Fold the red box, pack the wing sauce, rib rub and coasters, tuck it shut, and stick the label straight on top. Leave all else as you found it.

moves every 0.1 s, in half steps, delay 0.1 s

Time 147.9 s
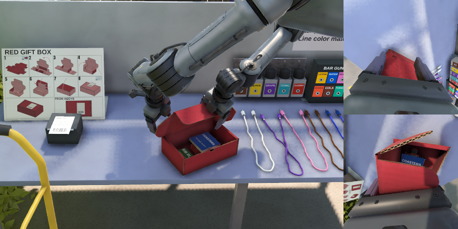C533 R541716566478592532571538440079e615638606 L496718560512593535556465575078e504617473

R515536472479494485500 L499520471479502504500
R521544466475492480500 L498518468475502506500
R526550465473490479500 L503518464475504506500
R528554470478490479507 L503510476483502504500
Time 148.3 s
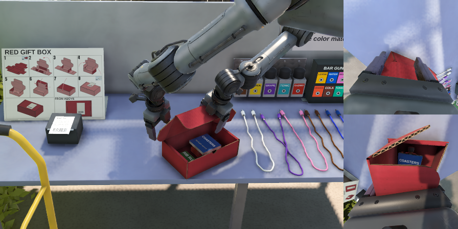C533 R540717562479595522571530436080e622640600 L495723555509598520558478579078e504616479

R504502493502500501500 L501496506508498498500
hold
hold
hold
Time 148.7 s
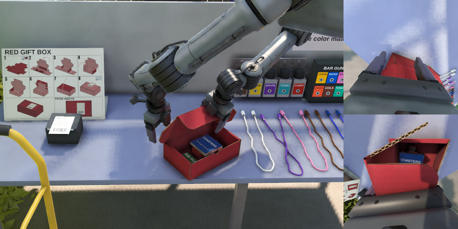C533 R540716562478594524570533436078e620640603 L496723555510597521558477578078e504617477

hold
R503502499
R503500499
hold
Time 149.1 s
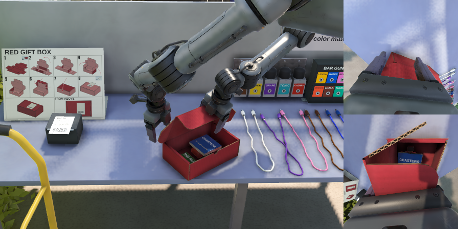C533 R540716562479595523570531436078e621640602 L496722555510597521558477578078e504616478

hold
R503500499498500499516 L469486509506486499500
L437472518510472499500
R501498498 L427462528512466500500
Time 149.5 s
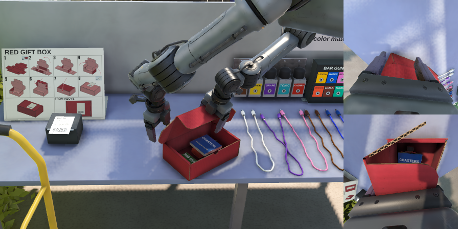C533 R540716562479595522571530436078e621640601 L491720556508596525551474582078e503615477

R503494499 L436460536514466499500
R509474496 L440456543514468499500
R512452488 L444456545513468498500
R513440487 L448454550514466499500
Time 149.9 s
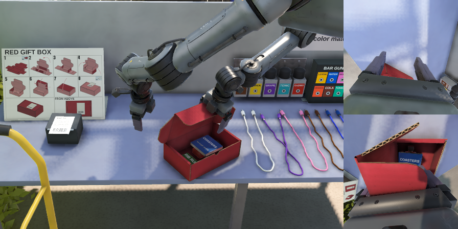C533 R542712561480595522571530436094e621640604 L477711565501593536529466589078e502613478

R513440487 L455456547512468500500
R514442485 L474472531507482500500
R513442487
R514442485
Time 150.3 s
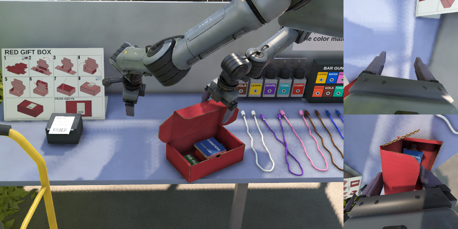C533 R544698558479595522570530436094e619637609 L469703573495591542513459590078e501613480

R513446487
R507468493
hold
hold
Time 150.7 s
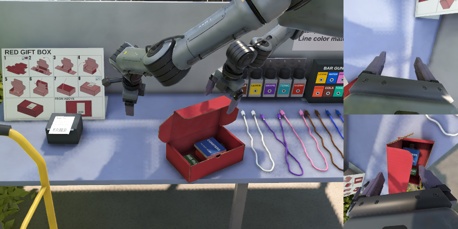C533 R547689555479595522571530436094e616636611 L469704573495591542513459590078e501613480

hold
R518498467497504498460
R539498433495510497460
R545506420493512496460 L499500497
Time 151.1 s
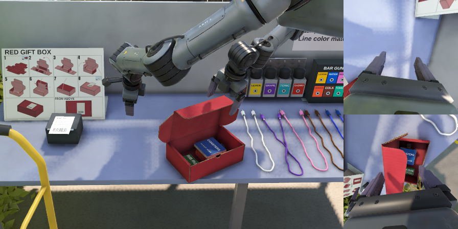C533 R551689548481596520569528433094e614637609 L469704572495591542513459590078e501613480

R543518426493512496500
R541534429493512493500
R534548437493512493460
R523566451491512495460
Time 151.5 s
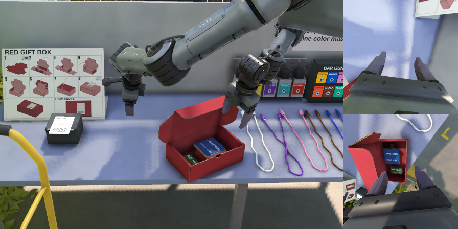C533 R560696532487598517563521425058e613640599 L469704572495591542513459590078e501613480

R511578471492512498470
R498582496493512496500
R485580517491512495500
R477576533490510496500
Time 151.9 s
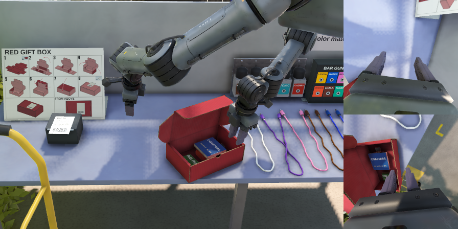C533 R559714530492599512556514418028e622643589 L469704572495591542513459590078e501613480

R475570541492510498500
R484564530495506497500
R492558514495502497500
R496556507495500497500
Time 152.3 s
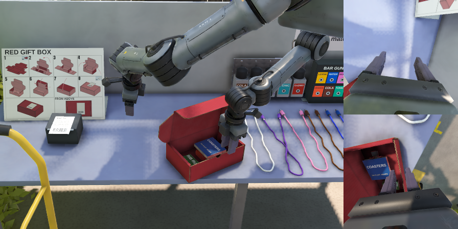C533 R556728536496600508552509415028e627644581 L469704572495591542513459590078e501613480

R497554505494500499500
R498532503496500500500
hold
R500500500
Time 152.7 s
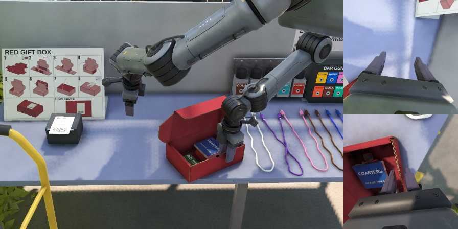C533 R555736537497600505552506415028e627644577 L469704572495591542513459590078e501613480

hold
R500500500500500500472 L500500500500500500474
R500500500498500499500
hold
R500500500497502498500
hold
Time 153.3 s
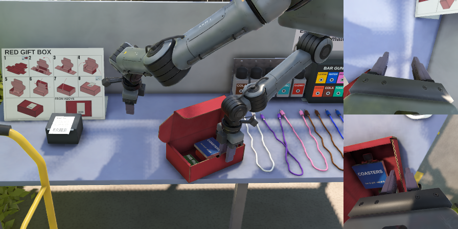C533 R555736537498600504552504415012e628644576 L469704572495591542513459590052e501613480

R502498501497500498500
R501498503497500498500 L502500501500498500500
R495500516498504499500 L506502501498494496500
R488500530500506500500 L509502501495488492500
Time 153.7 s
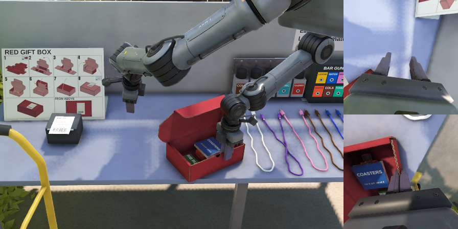C533 R555736537499600501552501414006e629644576 L469704572494591542512459591052e501613480

R488500539500506500500 L511502502495486490500
R486500538500506500500 L512504500493486489500
R487500537500506500500 L512502500493486489500
R486498538500506500500 L511500502495486490500
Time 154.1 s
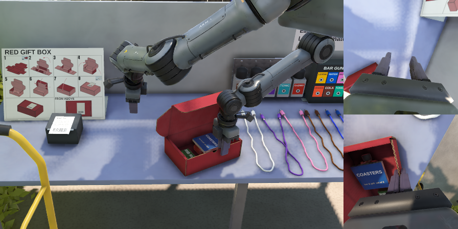C533 R553736546499600501548501412006e629644577 L472704573498593537499463593052e502613483

R486498538500506500500 L511502502495486490500
R487500537500506500500 L513504501495486490500
R486500538500506500500 L511502502495486490500
R486500534500506500500 L513502501494486487500
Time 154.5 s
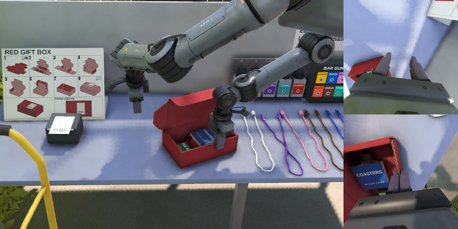C533 R550736554499600501544501410006e629644578 L474705573501594533486467593052e503614487

R492500521 L515502502492482486500
L518502502491478485500
L521504501492476483500
L520502503492478483500
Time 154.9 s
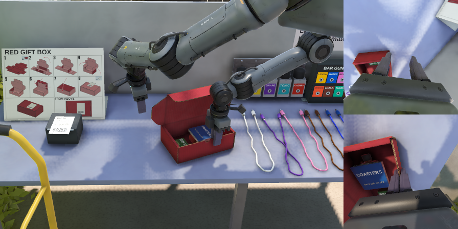C533 R548736558499600501542501409006e629644578 L478705573507596528468476592052e505613492

L513502501495488490500
L504500500498496496500
hold
hold
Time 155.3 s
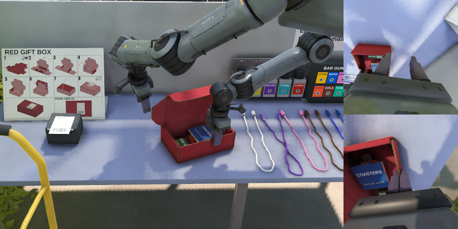C533 R548736558499600501542501409006e629644578 L480705573512596526459481589052e505613495

hold
L512504491500502496500
L529508483501504491500
L538510476503504488500
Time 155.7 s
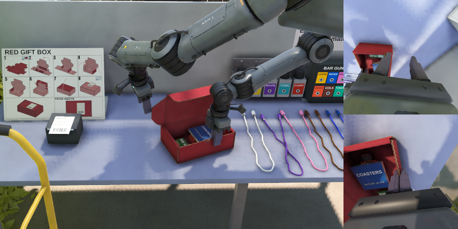C533 R548736558499600501542501409006e629644578 L483706571515595526460482590052e506614493

L541508479506502487500
R499498502 L544508482507502485500
L550506491508504484500
L552506499507504485500
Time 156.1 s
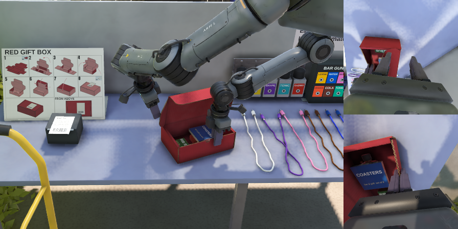C533 R548736558499600501542501409006e629644578 L493708568526592530460482590052e508618487

L551504505505502484500
L548502513506502483500
L541502521507502485500
L536502525505502489500
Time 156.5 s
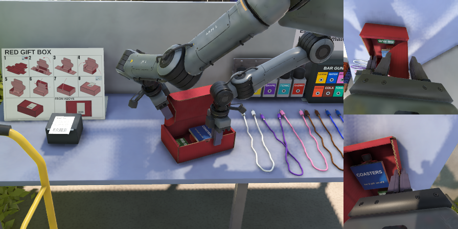C533 R548736558499600501541501409006e629644578 L503709570536587533460483590052e510620488

L534498525504502493500
L526500518
R494500494501492498500
hold
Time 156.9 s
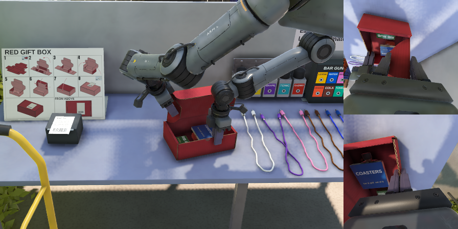C533 R549736559499600501537501407007e630644578 L506708573539585535459482590052e511621490

R494500494
hold
hold
L526502507499502497487
L539502512
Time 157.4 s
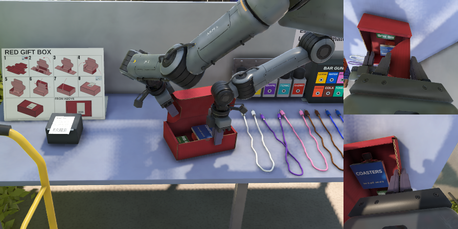C533 R549736559499600501537502407007e630644578 L507708574539585535459482589052e512621490

L537504509
hold
R494500499
hold
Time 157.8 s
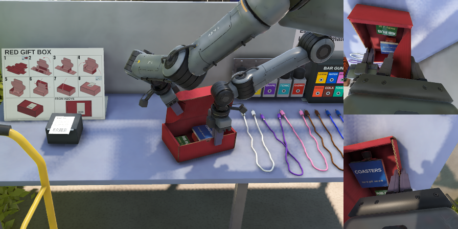C533 R549736558499600501540501408006e629644578 L511708575541585534461483590040e513622490

L505502503499498502500
hold
hold
hold
L494502501502500504490
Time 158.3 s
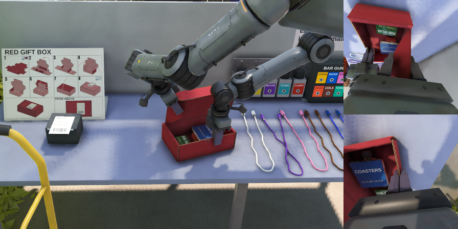C533 R549736558499600501540501408006e629644578 L511708575541585534460483590040e513622490

L485502502505500503490
L476500501505498503490
L472498504506498506500
hold
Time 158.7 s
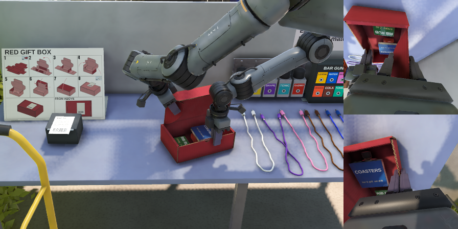C533 R548736558500600502542501409006e628644578 L507708575539584537461478589030e512621490

L493500500502500501490
L497500501500500500490
L498500499500500500490
L500500500502500501490
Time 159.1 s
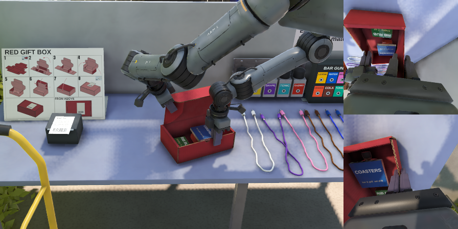C533 R548736558500600502542501409006e628644578 L507708575538585537461478590011e512621490

L500500500503498499495
L500500500501498498495
L498498503500500500495
L498498503
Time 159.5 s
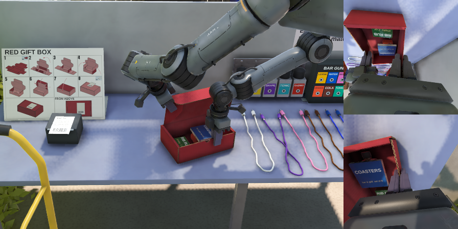C533 R548736558500600502542502409006e628644578 L507708575538585537462478590009e512621490

L499500502503498499500
R501500498499502502540
R500500500499502502540
R500500500499502502540
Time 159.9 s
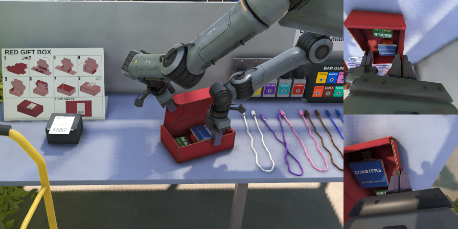C533 R548736558500600502542502409006e628644578 L507708575539585537462478590009e512621490

R500498500499502502540
R500500500499500502534
R500500500
hold
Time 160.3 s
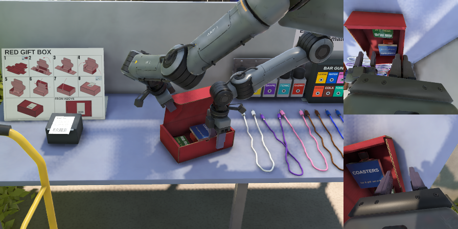C533 R548736558500600501542501409051e628644578 L507708576538584538461478589008e512621490

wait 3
R500498500
R503486499
R507472497500498500500
R515460495
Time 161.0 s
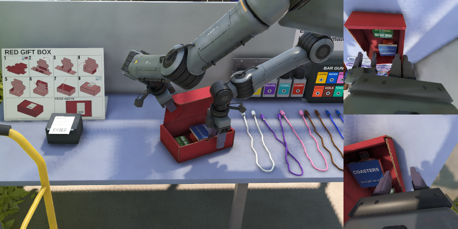C533 R549733558499600501542501409051e630644579 L507708575538584538461478589008e512621490

R522454495500498500500
R548460511
R569470529
R576476544501500506500
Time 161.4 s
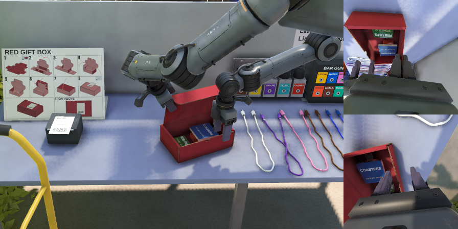C533 R556724559499600501543501410051e643642583 L506708575538584538461478589008e512621490

R569476552502498513500e597468534
R560476563503498518500e597462529
R548474572502498520500e588458526
R528472581502498520500e572462516
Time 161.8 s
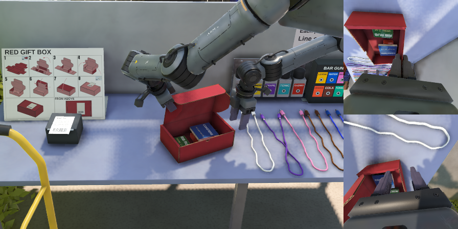C533 R571719571488599502544507410051e663634589 L507708575538584538461478589008e512621490

R507472584502498520500e555470503
R486472583504498521500e531482496
R470472583505498519500e510494499
R453472579502498520500e492504505
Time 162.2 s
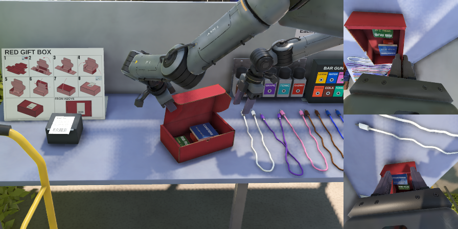C533 R571712590473596504544516411051e671630589 L507708575538584538461478589008e512621490

R449472572502498520500e483510508
R468484541e487506506
R490496513
hold
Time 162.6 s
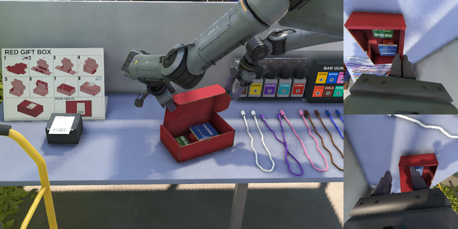C533 R563708602463593505543521412051e669631591 L507708576538584538461478589008e512621490

hold
R501500498
hold
R498500499499500502500
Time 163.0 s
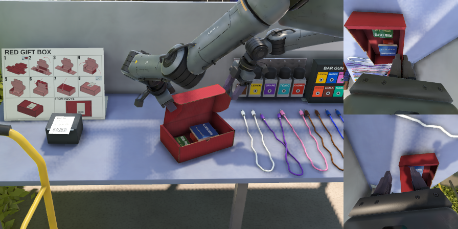C533 R563708602463593505543521412051e669631591 L507708576538584538461478589008e512621490

R489504491499496506500
R478508482499492513500
R469506474496492514500
R462504470493494515500
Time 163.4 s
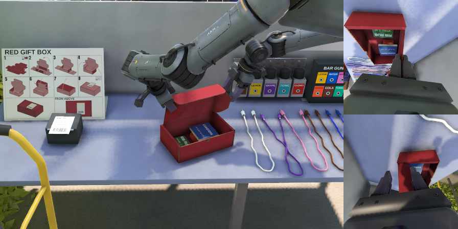C533 R559709598456590501545523414051e668631591 L507708575538584538461478589008e512621490

R457502471493496515500
R457502478494496513500
R457500485494498510500
R459498491496498507500
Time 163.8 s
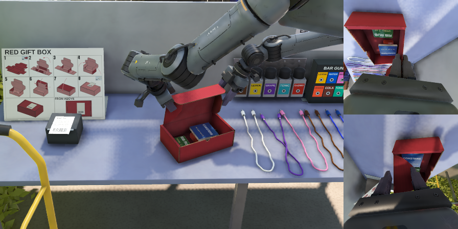C533 R550709593448585496545523414052e663634589 L507708575538584538461478589008e512621490

R473498495
hold
hold
hold
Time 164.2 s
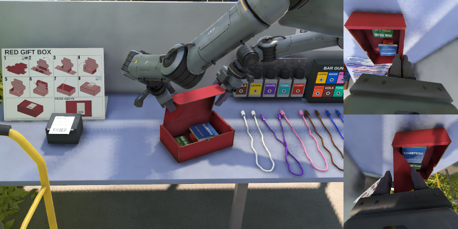C533 R546709593447585495545523414051e661635589 L507708575538584538461478589008e512621490

hold
R498498503499502502460
R496498507499502502460
R496498507500500500460
R496498507
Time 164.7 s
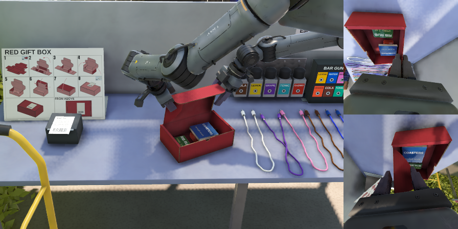C533 R546709593447584495545523414047e660635590 L506708576538584538461478589008e512621490

R495498509502502501460
R495498509502502501467
R498498503500500500500
hold
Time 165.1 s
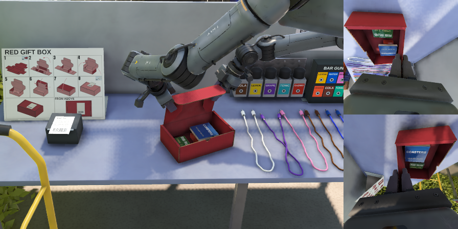C533 R545708595446584495545523414009e660636590 L507708575538584538461477589008e512621490

R500500500
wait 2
R499500502502502501540 L498500499498498499540
R499500502502502501540 L498498499498498499540
R499500502502500501540 L500498500498498499540
R499500502502500501540 L500500500498500499540
